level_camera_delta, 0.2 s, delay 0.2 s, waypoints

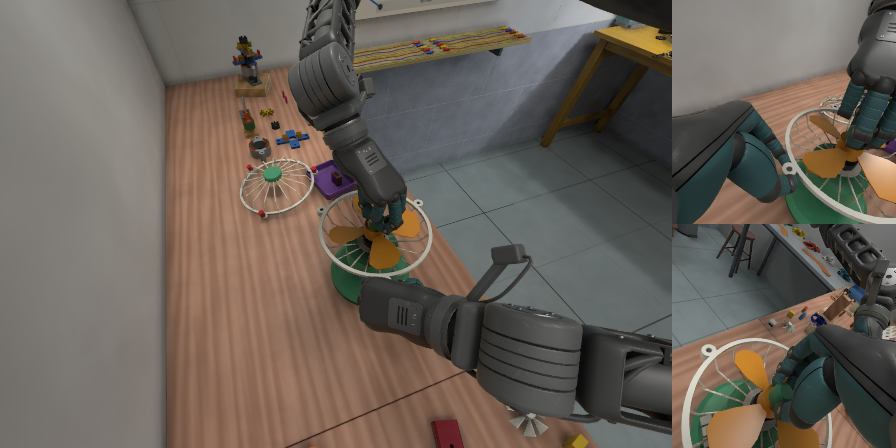R 63 386 342, 0 100 1, 66 1 -75, 17, tips 9 30 124, 25 61 125, 6 65 125, -10 41 59. L 68 414 232, 7 77 64, 99 0 -10, 4, tips 15 -33 124, 16 -59 126, 6 -45 64, -10 -43 57. Base. Camera 560, -1 76 64, 100 1 0

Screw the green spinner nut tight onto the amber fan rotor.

R499499499499537500484t511528489i496487495m499485494r500501497 L500500499500501500496t502491498i502511497m501499499r500499500 B500500500
